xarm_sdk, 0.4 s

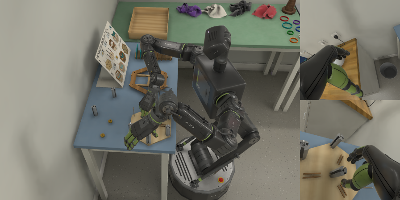R 406 -26 958, 3 -2 -100, 77 64 1, 51, tips 15 14 125, 24 80 125, 6 80 125, -10 41 65, -22 40 58. L 523 341 1286, -1 0 -100, -100 0 1, 96, tips 15 12 123, 21 -106 124, 4 -106 125, -13 -107 122, -28 -104 102. Base. Camera 628 951 2207, -15 -65 -75, -96 26 -3
right.set_servo_cartesian([405.8, -26.0, 957.9, 179.3, 1.8, 130.1])
right.set_gripper_position(452)
right.move_thumb(14.6, 13.8, 124.8)
right.move_index(23.8, 79.7, 125.5)
right.move_middle(6.5, 80.0, 125.5)
right.move_ring(-9.9, 40.9, 64.7)
right.move_little(-21.7, 39.6, 58.3)
left.set_servo_cartesian([523.4, 341.4, 1286.1, 179.3, 0.1, -90.0])
left.set_gripper_position(850)
left.move_thumb(15.1, 12.0, 123.1)
left.move_index(21.1, -105.7, 124.2)
left.move_middle(4.0, -106.2, 125.3)
left.move_ring(-12.5, -106.9, 121.5)
left.move_little(-28.1, -104.4, 102.2)
base.move(0.0, 0.0, 0.0)

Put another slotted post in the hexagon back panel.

right.set_servo_cartesian([477.8, -69.8, 982.2, 179.4, 0.9, 117.4])
right.set_gripper_position(455)
right.move_thumb(14.7, 13.8, 124.8)
right.move_index(23.7, 80.5, 125.3)
right.move_middle(6.5, 80.4, 125.7)
right.move_ring(-9.9, 39.9, 65.7)
right.move_little(-20.7, 39.6, 59.3)
left.set_servo_cartesian([523.3, 341.0, 1286.4, 179.3, 0.1, -90.0])
